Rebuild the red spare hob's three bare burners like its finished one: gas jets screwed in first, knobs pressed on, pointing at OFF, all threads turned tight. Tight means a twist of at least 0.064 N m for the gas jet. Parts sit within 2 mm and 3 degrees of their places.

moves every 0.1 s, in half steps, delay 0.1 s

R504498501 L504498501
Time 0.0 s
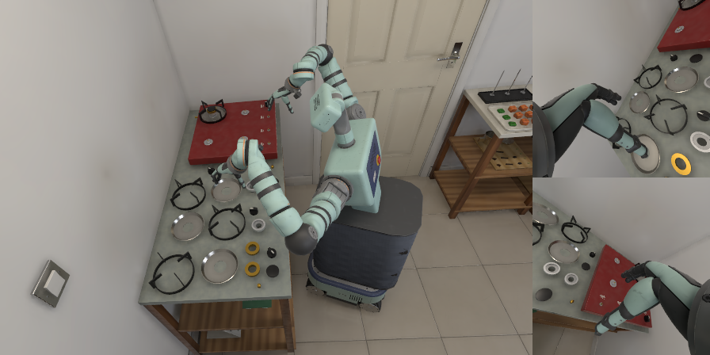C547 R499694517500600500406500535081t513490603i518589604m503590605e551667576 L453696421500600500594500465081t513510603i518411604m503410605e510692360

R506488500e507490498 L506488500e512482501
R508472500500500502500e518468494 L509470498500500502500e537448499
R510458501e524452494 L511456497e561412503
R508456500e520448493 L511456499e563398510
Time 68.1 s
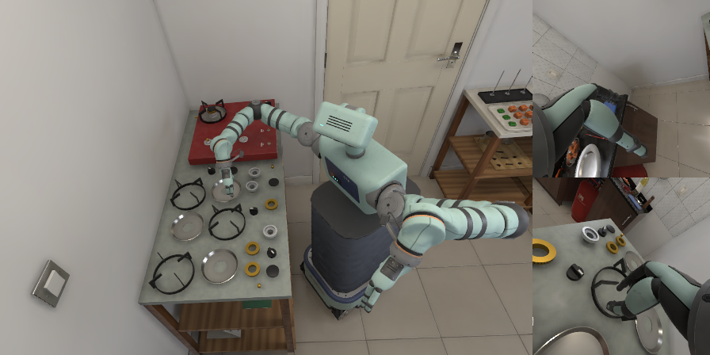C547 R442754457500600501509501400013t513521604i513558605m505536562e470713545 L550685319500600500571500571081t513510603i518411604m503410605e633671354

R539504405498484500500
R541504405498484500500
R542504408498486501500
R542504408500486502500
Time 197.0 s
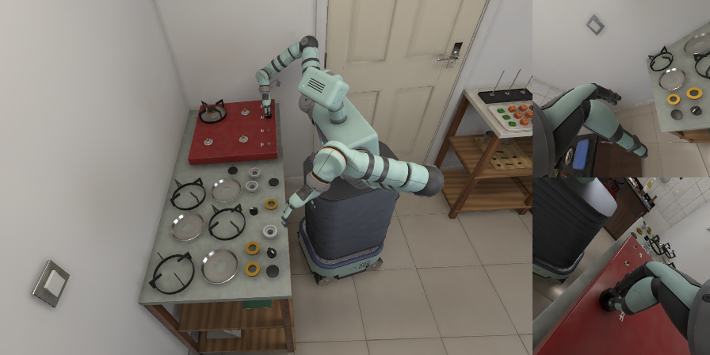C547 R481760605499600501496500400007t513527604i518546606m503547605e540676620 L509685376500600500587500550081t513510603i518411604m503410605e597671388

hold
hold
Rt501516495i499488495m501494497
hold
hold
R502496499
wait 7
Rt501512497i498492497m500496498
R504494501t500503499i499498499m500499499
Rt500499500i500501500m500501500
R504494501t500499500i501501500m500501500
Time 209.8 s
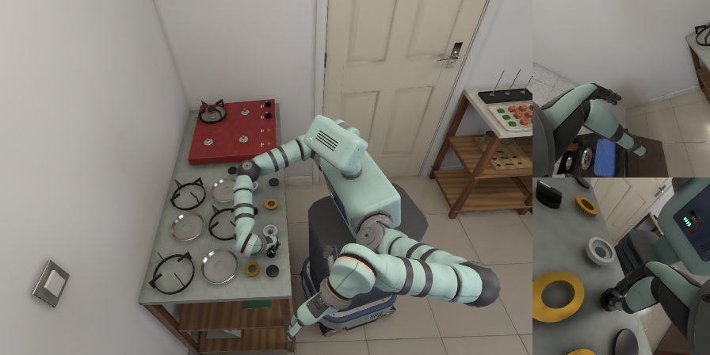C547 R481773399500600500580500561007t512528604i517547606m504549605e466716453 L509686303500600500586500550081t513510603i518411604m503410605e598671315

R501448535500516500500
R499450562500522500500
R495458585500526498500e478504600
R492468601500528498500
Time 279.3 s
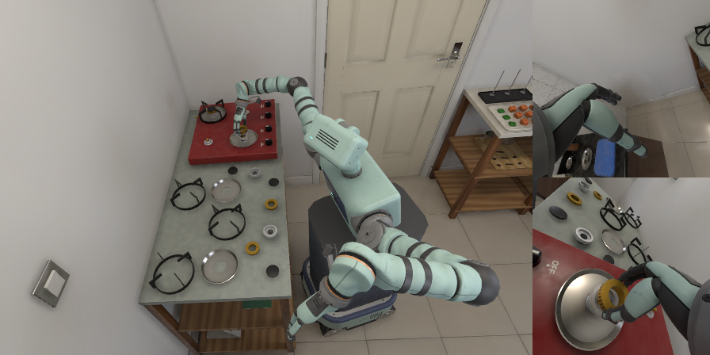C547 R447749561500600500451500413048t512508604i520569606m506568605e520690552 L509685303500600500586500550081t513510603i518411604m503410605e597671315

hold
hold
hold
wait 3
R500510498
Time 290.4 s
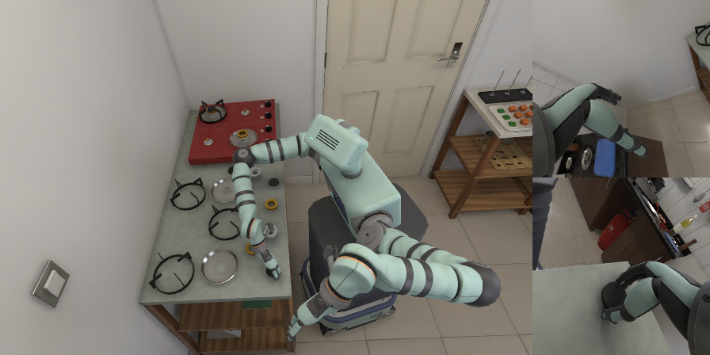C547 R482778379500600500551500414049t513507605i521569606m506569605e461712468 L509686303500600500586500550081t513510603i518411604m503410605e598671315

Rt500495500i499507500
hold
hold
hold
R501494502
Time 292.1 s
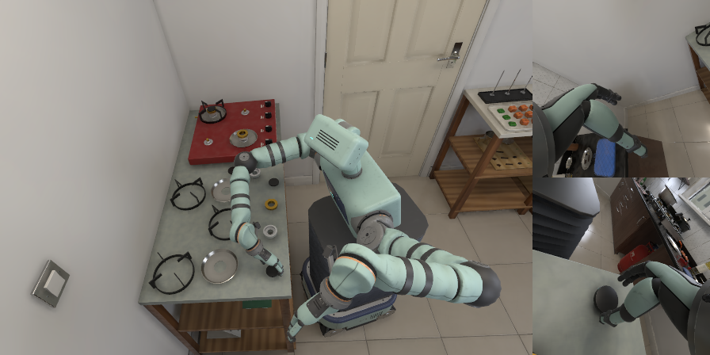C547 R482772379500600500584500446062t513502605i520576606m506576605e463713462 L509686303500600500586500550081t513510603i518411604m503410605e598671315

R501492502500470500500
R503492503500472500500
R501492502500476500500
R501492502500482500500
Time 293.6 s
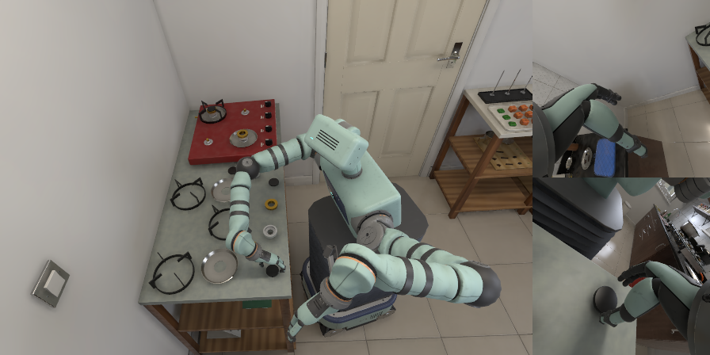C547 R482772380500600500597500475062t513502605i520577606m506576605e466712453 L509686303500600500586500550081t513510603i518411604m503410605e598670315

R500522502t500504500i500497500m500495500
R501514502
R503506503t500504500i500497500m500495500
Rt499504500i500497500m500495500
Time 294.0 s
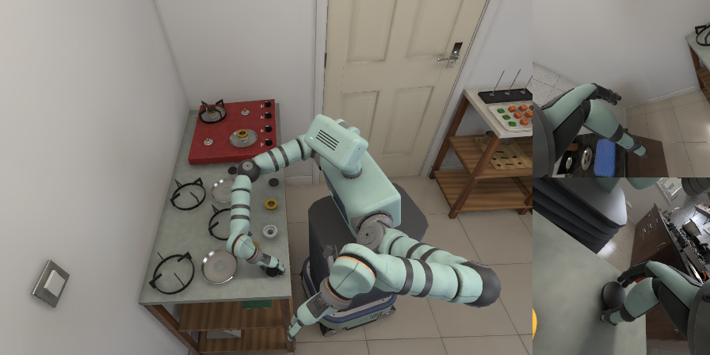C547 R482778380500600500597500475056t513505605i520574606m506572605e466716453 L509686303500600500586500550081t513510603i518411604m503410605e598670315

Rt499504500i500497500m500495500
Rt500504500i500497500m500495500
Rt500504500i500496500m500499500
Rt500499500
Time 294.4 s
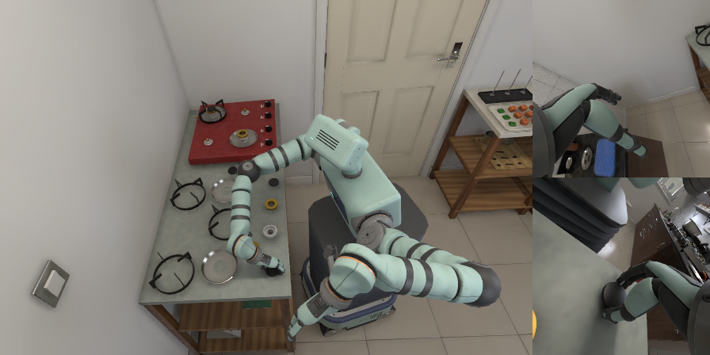C547 R482778380500600500597500475048t513509605i520570606m506567606e466716453 L509686303500600500586500550081t513510603i518411604m503410605e598670315

Ri500496500
Ri500495500
hold
Rt501509499i500498499m500496499
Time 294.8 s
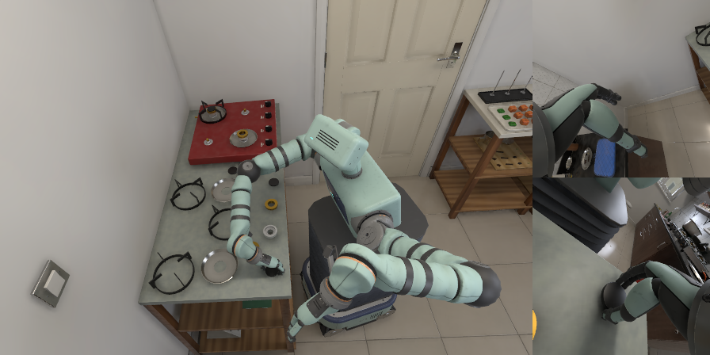C547 R482778380500600500597500475047t512507605i520566606m506568606e466716453 L509686303500600500586500550081t513510603i518411604m503410605e598670315

Rt501520498i499494499m500491498
Rt502527495i499490498m499488497
Rt501524496i499489498
Rt502525495i499486498m499486497
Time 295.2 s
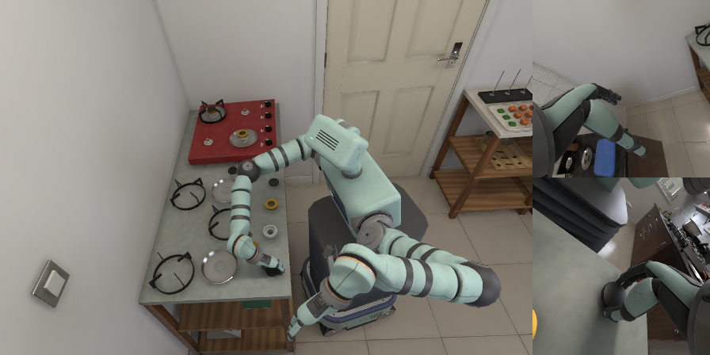C547 R482778380500600500597500475043t513511604i520567605m505566605e466716453 L509686303500600500586500550081t513510603i518411604m503410605e598670315

hold
hold
hold
R501484502
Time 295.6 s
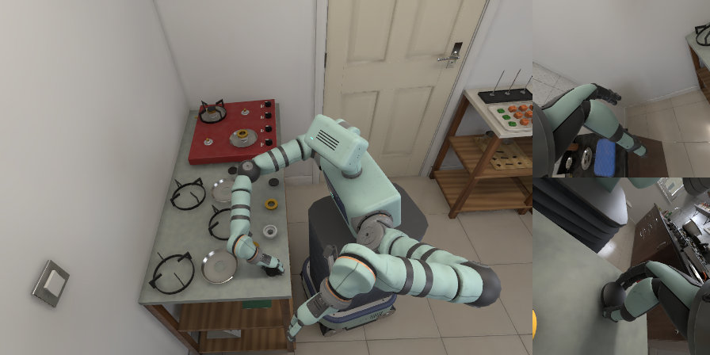C547 R482778380500600500597500475043t513510605i520566605m505565605e466716453 L509686303500600500586500550081t513510603i518411604m503410605e598670315

R500470506500502500500
R499456518500506500500
R495448534500510500500
R489450559500514500500
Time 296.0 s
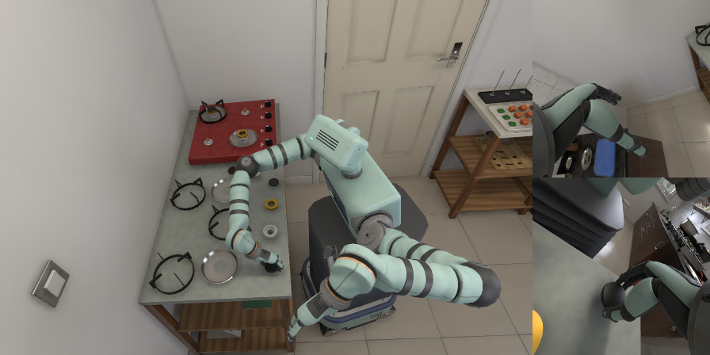C547 R481771382500600500596500471043t513510605i520566605m505565605e465712455 L509686302500600500586500550081t513510603i518411604m503410605e598670315

R485458581500516500500t501526494
R483468597500516500500
R481478605500516498500
R479482606500518498500
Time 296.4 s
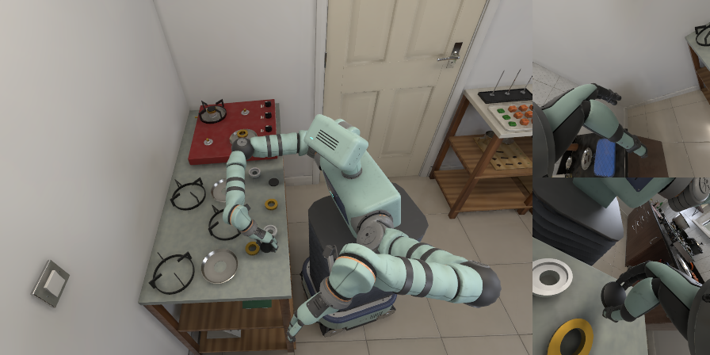C547 R477763400500600500592500460043t513510604i520566605m505565606e460706475 L509686303500600500586500550081t513510603i518411604m503410605e598671315

R475484605500518500500
R473484607502520500500
R471484606502522499500
R469484604500526498500
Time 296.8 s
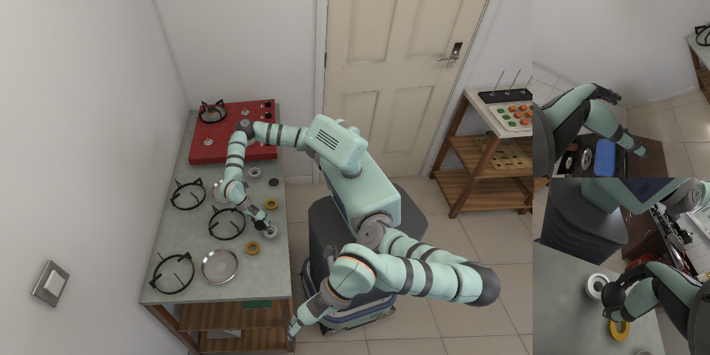C547 R471760423499600499584500447043t513510604i520566605m505565606e463703501 L509686303500600500586500550081t513510603i518411604m503410605e598671315

R465484603500530498500
R461486602502532500500
R461486602502532500500
R463484602502532499500
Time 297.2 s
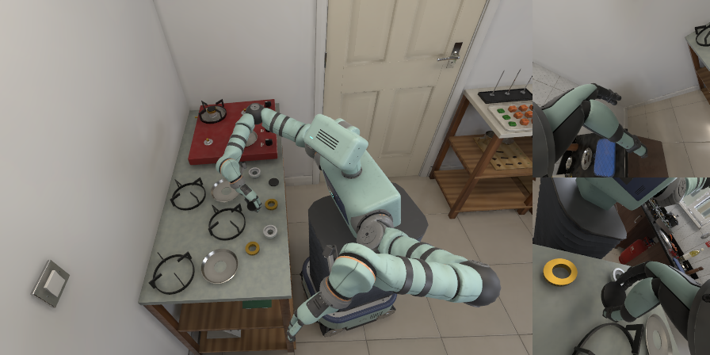C547 R463757445500600499570500429043t513510604i520566605m505565606e473700523 L509685303500600500586500550081t513510603i518411604m503410605e598671315

R467484603502534500500
R473484605500534500500t500526495m501487496
R479484606500532500500
R487484606502532500500
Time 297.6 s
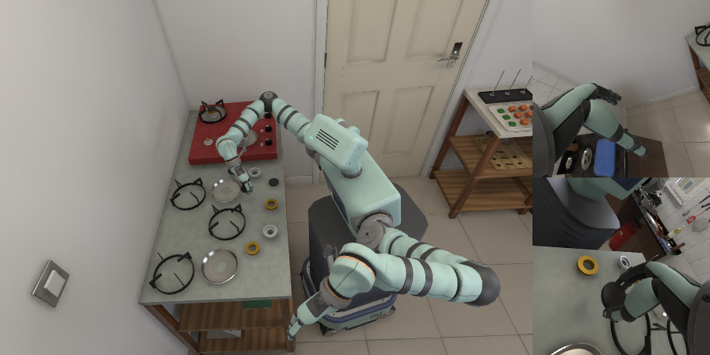C547 R456754468500600499549499413043t512510604i520566605m505565606e488697538 L509685303500600500586500550081t513510603i518411604m503410605e598671315

R493484606502532500500
R499484607502530500500
R506484607500532498500
R506484605500532498500
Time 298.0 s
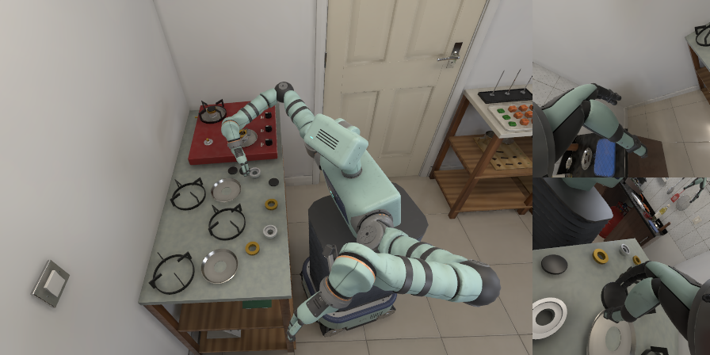C547 R454752492500600499527500404043t511510604i520565605m506565605e505692548 L509685303500600500586500550081t513510603i518411604m503410605e598671315

R504484606502530500500t503526495e560490515
R500484605502528500500e549496511
R497484607502526500500e535496507
R493484606502524499500e522496504
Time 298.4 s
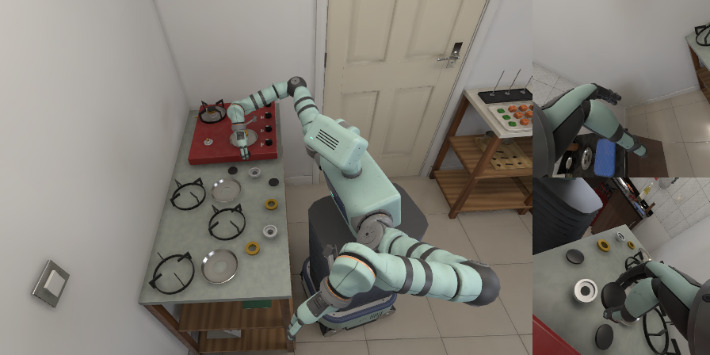C547 R454749516500600499504499400043t511510604i520565605m506565605e519690552 L509686303500600500586500550081t513510603i518411604m503410605e597671315

R490484605502520500500
R488484604502518500500t504527494
R484484603500518500500
R483486599502518500500
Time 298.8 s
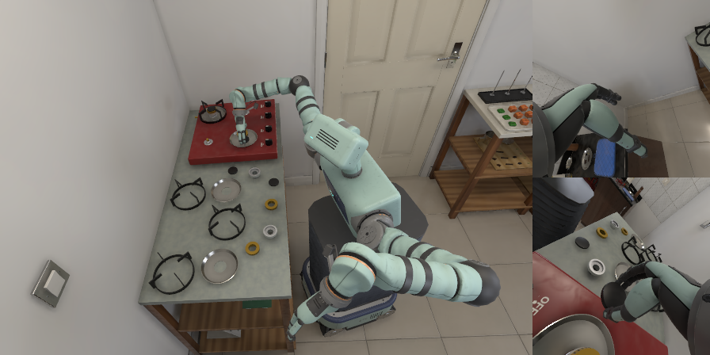C547 R452745539500600499488499401043t512510604i520565605m506565605e522689552 L509685303500600500586500550081t513510603i518411604m503410605e598671315

R483490589502516499500
R487496573502512500500
R490502555502510500500
R494510531
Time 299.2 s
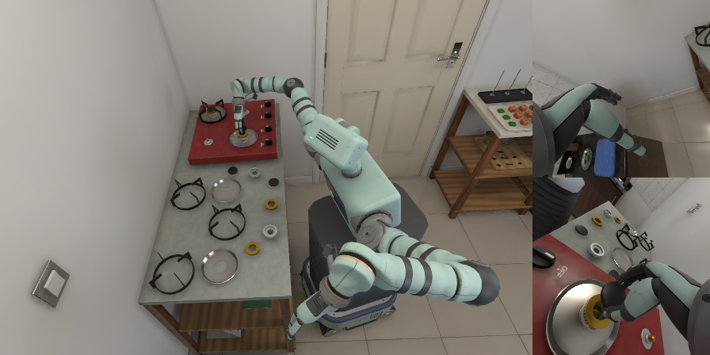C547 R448744558500600499477499403043t513510604i520565606m506565605e516691551 L509685303500600500586500550081t513510603i518411604m503410605e598671315

R498516510502502500500
R500510500
hold
hold
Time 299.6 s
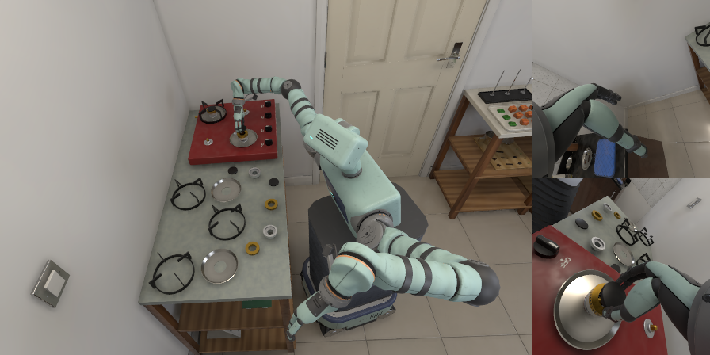C547 R447747561500600500475500403043t513510604i520565606m506565605e513692551 L509685303500600500586500550081t513510603i518411604m503410605e598671315

hold
hold
R503496497
R503496495
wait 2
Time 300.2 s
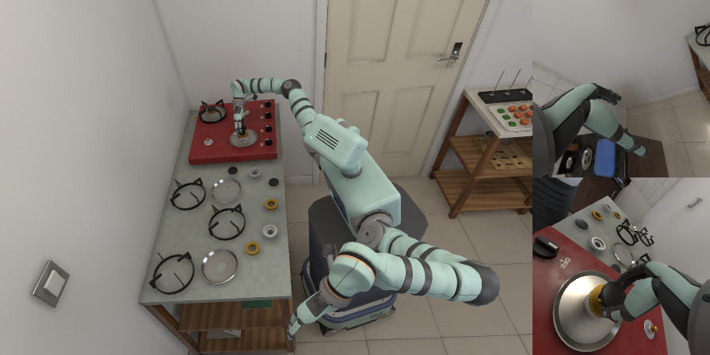C547 R447747560500600500475500403043t513510604i520565606m506565605e514692551 L509685303500600500586500550081t513510603i518411604m503410605e598671315

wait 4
R501506496
R501518496
R502520499
R502516500
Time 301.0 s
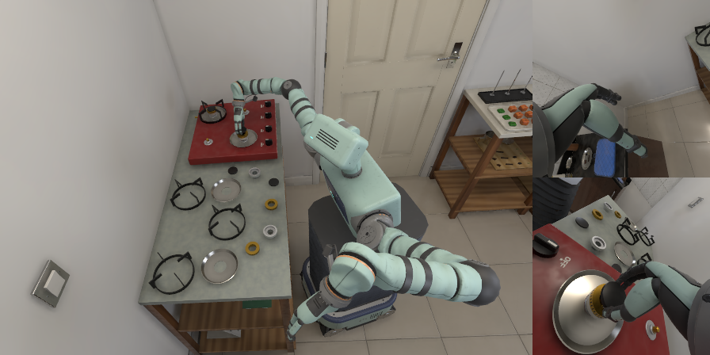C547 R447750560500600500475500403043t513510604i520565606m506565605e513692551 L509685303500600500586500550081t513510603i518411604m503410605e598671315

R502508499
hold
hold
hold
hold
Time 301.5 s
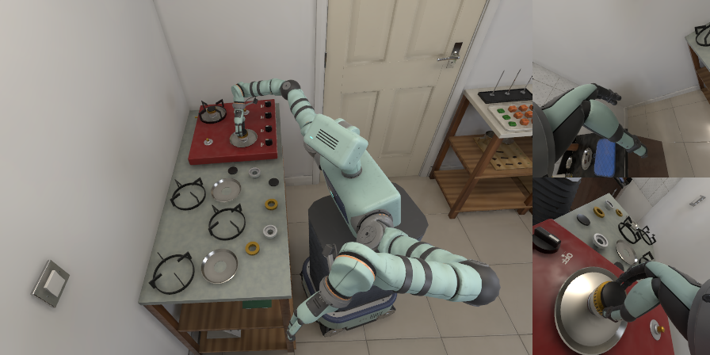C547 R447753560500600500475500403043t513510604i520565606m506565605e513693551 L509685303500600500586500550081t513510603i518411604m503410605e598671315

Rt501513498i499494499m500493498
Rt500501500i500499500m500499500
Rt500499500i500501500m500501500
Rt500499500i500502500m500502500
Rt500499500i500502500m500502500
Rt500498500i500503500m500503500
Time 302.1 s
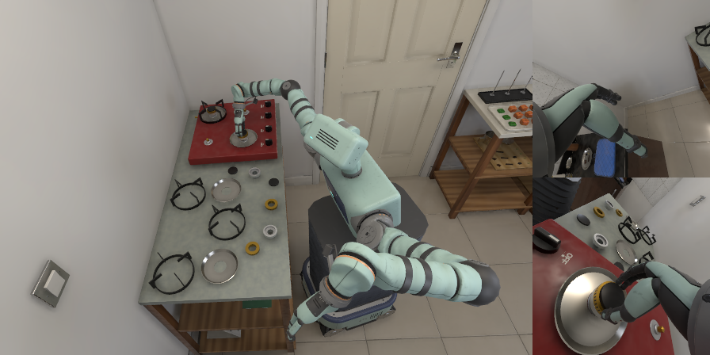C547 R447753560500600500475500403047t513507604i520567606m506567605e513693551 L509685303500600500586500550081t513510603i518411604m503410605e598671315

Rt500494500i500508500m500508500
Rt500496500
Rm499505500
hold
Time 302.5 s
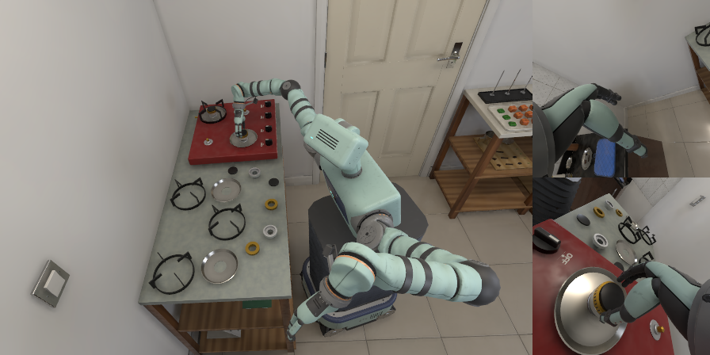C547 R447753560500600500475500403059t513503604i520575606m506574606e513693551 L509685303500600500586500550081t513510603i518411604m503410605e598671315

Rt500501500
hold
R502490500
R502480500
R502470499
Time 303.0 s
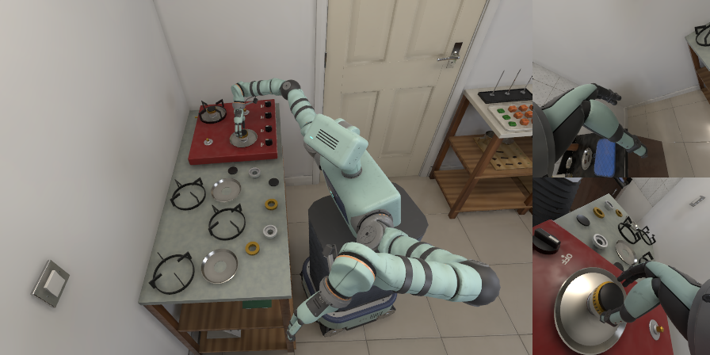C547 R447752560500600500475500403059t513503604i520575606m505575606e513693551 L509685303500600500586500550081t513510603i518411604m503410605e598671315

R502464499
R502468499
hold
R502494500
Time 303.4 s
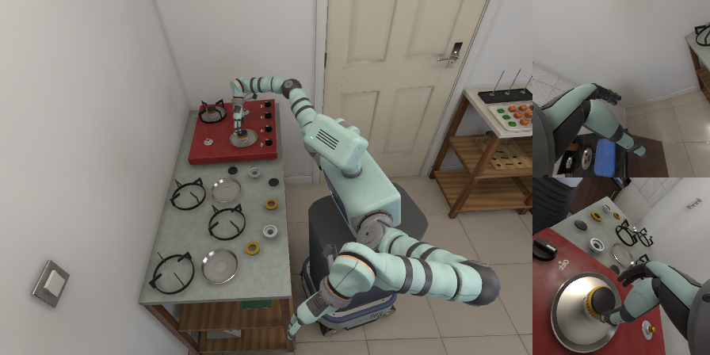C547 R447746560500600500475500403059t513504604i520575606m505575606e514692551 L509685303500600500586500550081t513510603i518411604m503410605e598671315

hold
hold
B498497505
B492488518
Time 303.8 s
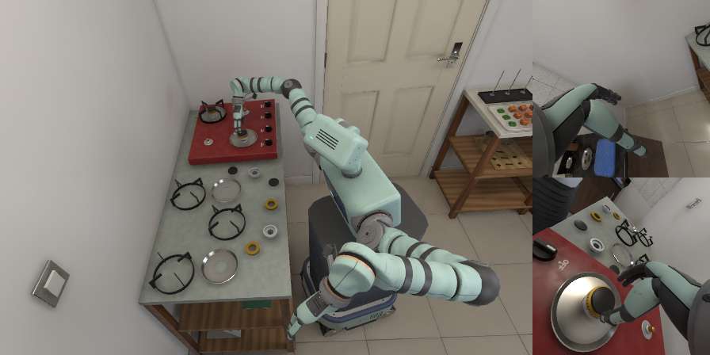C547 R447746560500600500475500403059t513504604i520575606m505575606e514692551 L509685303500600500586500550081t513510603i518411604m503410605e598671315

B485477535
B479467550
B475461558
B474460558
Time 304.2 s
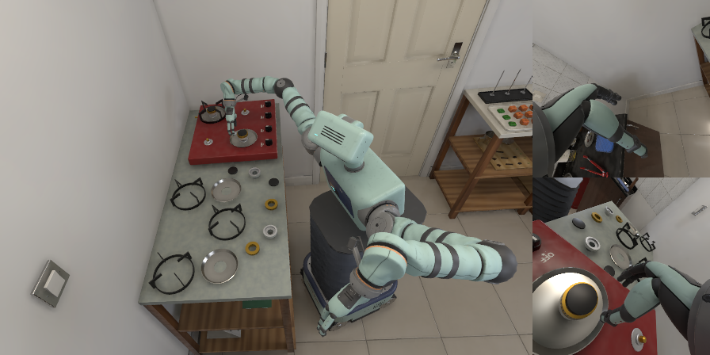C547 R436745556500600500487500401059t513504604i520575606m505575606e506691555 L529686308500600500580500561081t513510603i518411604m503410605e613671329

B478465552
B483474540
B491486522
hold
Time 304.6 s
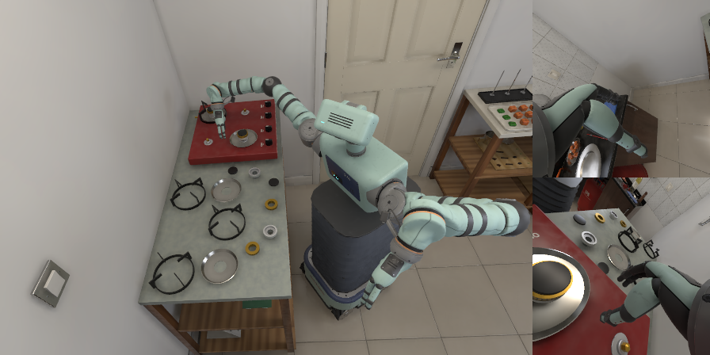C547 R425746552500600499501499400059t513504604i520575606m505575606e492692560 L551685321500600499570501571081t513510603i518411604m503410605e633671352

hold
hold
hold
hold
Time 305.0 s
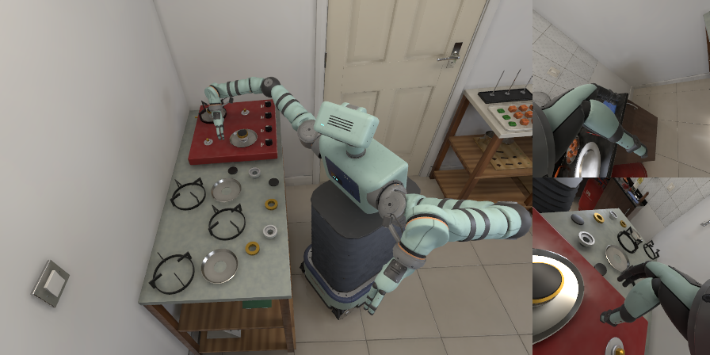C547 R424745550500600500501500400059t513504604i520575606m505575606e491692560 L551686318500600500570500571081t513510603i518411604m503410605e634671354

hold
hold
hold
hold
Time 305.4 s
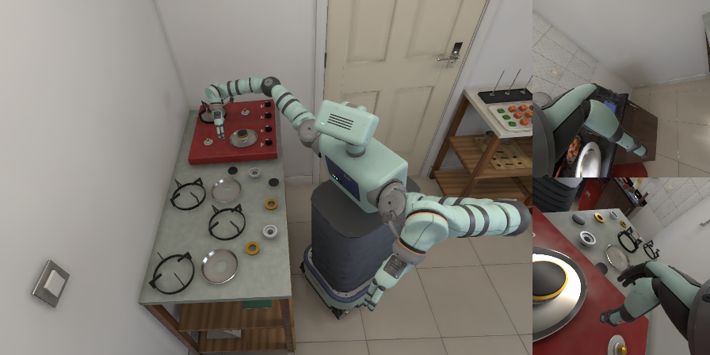C547 R424746551500600500501500400059t513504604i520575606m505575606e491692560 L552685320500600499570500571081t513510603i518411604m503410605e634671354

hold
R503484486500496500500t500506500i500495500m500494500
R502476469500492500500t500512500i500490500m500489500
R501480447500490500500t500512500i500489500m500488500
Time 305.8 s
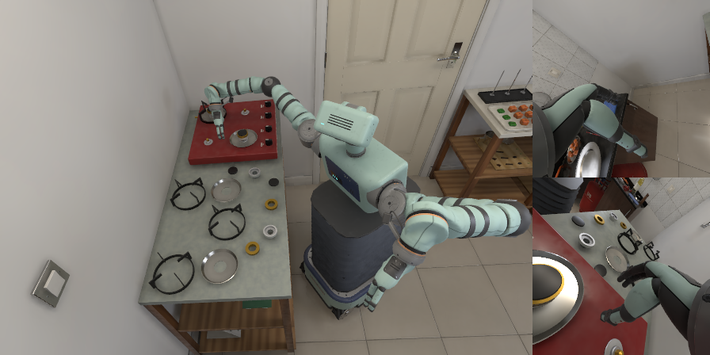C547 R424744549500600500503500400053t513506605i520573606m505572606e491691560 L552685319500600499570500571081t513510603i518411604m503410605e634671354

R503490424500488500500t500511500i500489500m500488500
R501500407500484500500t500509500i500494500m500494500
R501506399498482500500t500503500i499494500m500494500
R502506397498482501500t500503500i500495500
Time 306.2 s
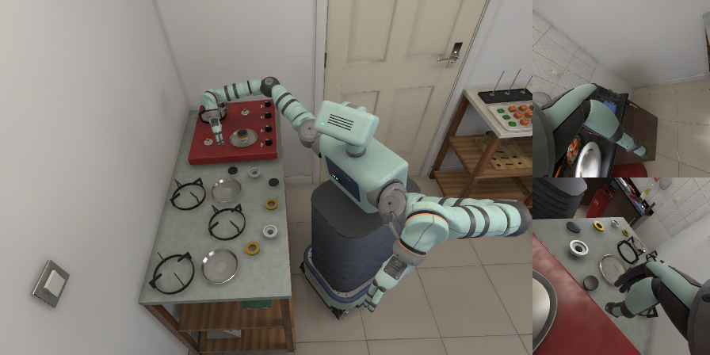C547 R424743531500600501514501401028t513519605i520561606m505559606e490691559 L552685319500600500570500571081t513510603i518411604m503410605e634671354

R502506395500482502500t500502499i500497499m500497499
R502506395500480500500t500511498i499494499m500494498
R501508393498478500500t500501500i500499500m500499500
R501508393498478500500t500507498i499496499m500497499
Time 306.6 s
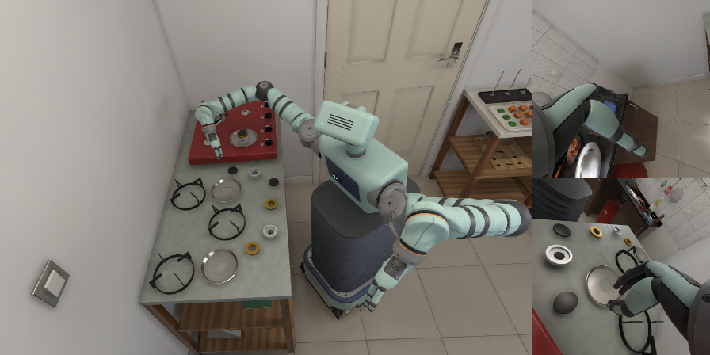C547 R424745507500600501529501404016t513525604i520555605m505554604e483693555 L552685319500600500570500571081t513510603i518411604m503410605e634671354

R502508395500480500500t499496501i500502500m500503501
R502506397498480501500e453512451
R502506397498480501500
R502506395500480500500
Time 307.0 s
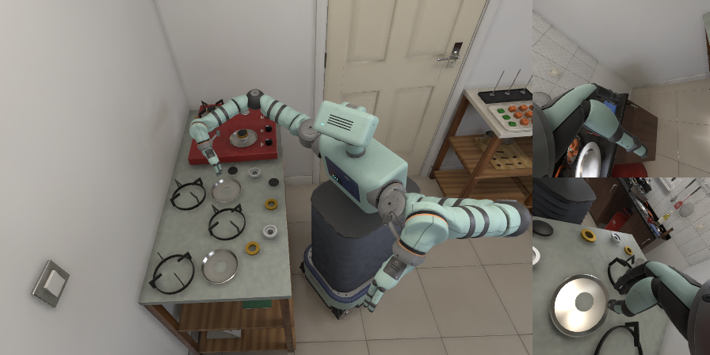C547 R424748484500600500544500410020t512523604i520556605m505556605e473697545 L552685319500600500570500571081t513510603i518411604m503410605e634671354

R502508395500480500500t500499500
R500508395498482501500
R502506395498482501500
R502506397500484502500
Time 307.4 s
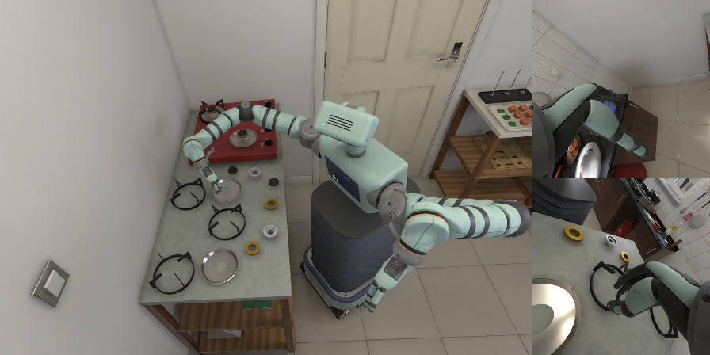C547 R424750460500600500557500418022t512522604i520556605m505556605e462700530 L552685319500600500570500571081t513510603i518411604m503410605e634671354

R502508397500486500500
R502508403500486500500
R502510412498488501500
R500512428498490501500
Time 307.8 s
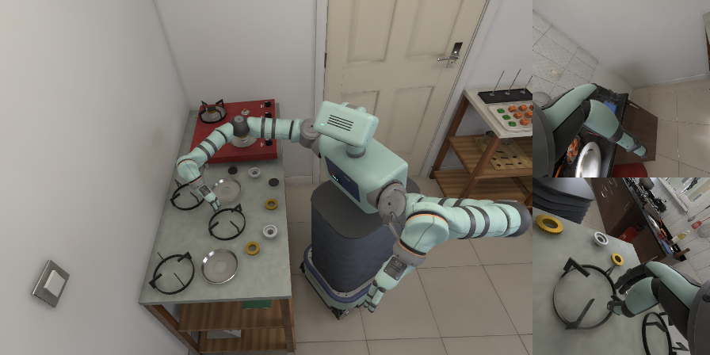C547 R425753437501600501567500425022t512522604i520556605m505556605e456704509 L552686319500600500570500571081t513510603i518411604m503410605e634671355

R501516449500492502500
R501518473500496502500
R502516492
R501510502
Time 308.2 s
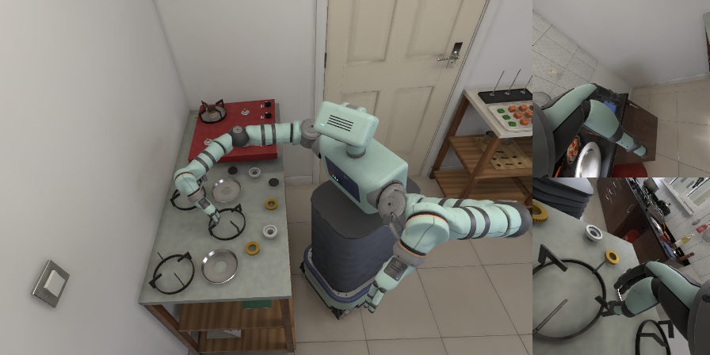C547 R425757427500600500570500429022t512522604i520556605m505556605e455707496 L552686319500600500570500571081t513510603i518411604m503410605e634671355

hold
hold
hold
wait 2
R503498505
